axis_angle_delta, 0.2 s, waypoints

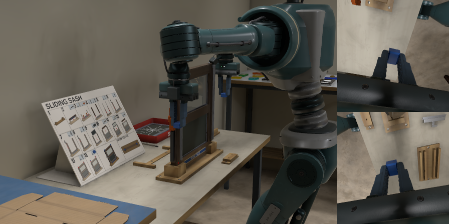R 341 -256 241, 0 -1 -100, 100 3 0, 19. L 296 254 229, 0 1 -100, -100 0 0, 19. Base. Camera -308 1478 558, 45 -87 -21, -89 -46 0

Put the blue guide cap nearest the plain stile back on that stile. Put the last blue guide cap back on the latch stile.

right position: 0.1 0.3 6.7; rotation: -0.33 0.63 -0.71 0.7; gripper: 0.0
left position: 0.1 -0.3 6.5; rotation: -0.27 0.96 -0.02 0.3; gripper: 0.0
base: 0.0 0.0 0.0
